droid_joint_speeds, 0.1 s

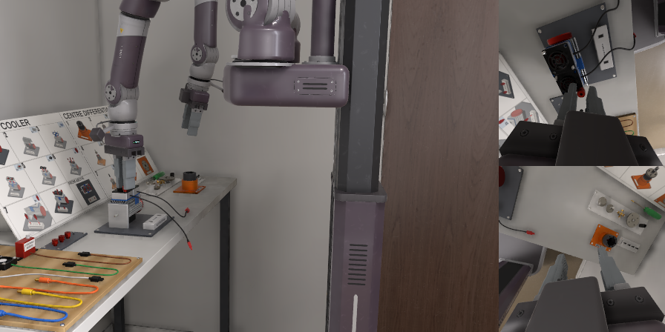R joints 23 8 57 113 4 -13 -58, 322 -305 984, 24 -12 -96, 48 -85 22, 52. L joints -28 50 38 75 1 18 -95, 410 -2 879, 0 -1 -100, -85 53 0, 19. Torso joints 852. Base. Camera -41 1166 1159, 12 -97 -19, -99 -12 1

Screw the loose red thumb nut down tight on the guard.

[0.00, 0.00, 0.00, 0.00, 0.00, 0.00, 0.00, 0.45, 0.00, -0.02, 0.01, 0.04, 0.00, -0.07, 1.99, 0.80, 0.000, 0.000, 0.000, 0.00]
